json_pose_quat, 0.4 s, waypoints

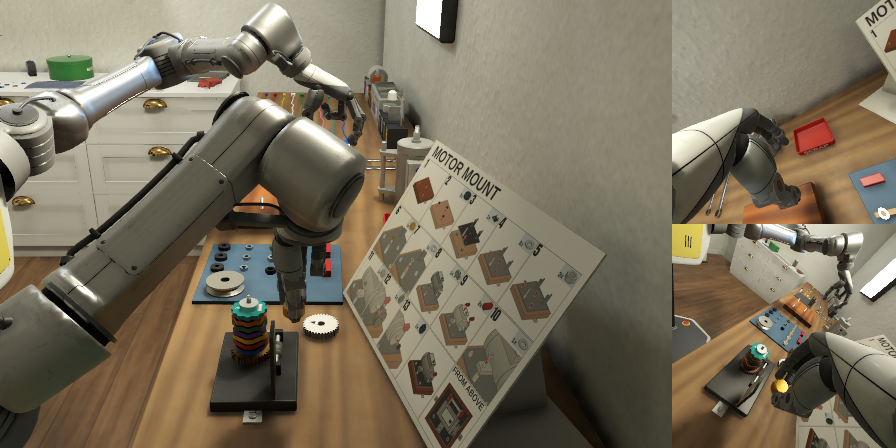R 648 -113 152, -1 3 -100, -23 97 3, 19, tips 16 34 134, 26 69 136, 7 70 135, -11 45 63. L 624 418 205, 2 1 -100, -94 -33 -3, 63, tips 12 -11 134, 26 -90 135, 7 -91 135, -11 -43 71. Base. Camera 774 -746 536, -11 91 -40, 99 13 2
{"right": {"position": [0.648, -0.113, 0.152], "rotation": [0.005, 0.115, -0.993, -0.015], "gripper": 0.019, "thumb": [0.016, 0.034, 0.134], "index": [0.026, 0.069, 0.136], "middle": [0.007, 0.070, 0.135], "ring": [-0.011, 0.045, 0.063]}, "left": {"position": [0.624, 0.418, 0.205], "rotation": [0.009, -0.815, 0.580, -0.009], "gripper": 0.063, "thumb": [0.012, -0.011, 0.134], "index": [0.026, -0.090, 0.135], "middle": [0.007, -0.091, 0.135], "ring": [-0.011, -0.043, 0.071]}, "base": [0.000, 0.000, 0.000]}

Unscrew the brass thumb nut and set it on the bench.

{"right": {"position": [0.696, -0.157, 0.107], "rotation": [0.001, 0.083, -0.996, -0.013], "gripper": 0.003, "thumb": [0.016, 0.046, 0.131], "index": [0.025, 0.062, 0.134], "middle": [0.007, 0.065, 0.133], "ring": [-0.011, 0.047, 0.060]}, "left": {"position": [0.623, 0.418, 0.205], "ring": [-0.011, -0.044, 0.071]}}
